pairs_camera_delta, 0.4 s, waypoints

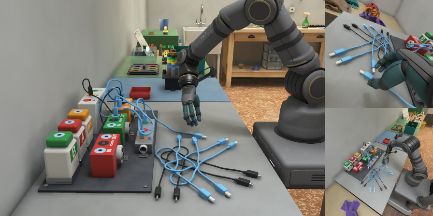R 109 40 977, 31 94 16, -46 29 -84, 29, tips 13 19 105, 18 60 106, 3 60 105. Base. Camera 415, 0 -94 -33

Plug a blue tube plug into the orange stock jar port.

position x=-6 y=+40 z=+5 rotation rx=-0.1 ry=-0.3 rz=-0.7 grip=-1 thumb thumb_x=+0 thumb_y=+0 thumb_z=+0 index index_x=+0 index_y=-1 index_z=+0 middle middle_x=+0 middle_y=+0 middle_z=+0 | base forward=+0 left=+0 turn_left=+0.0
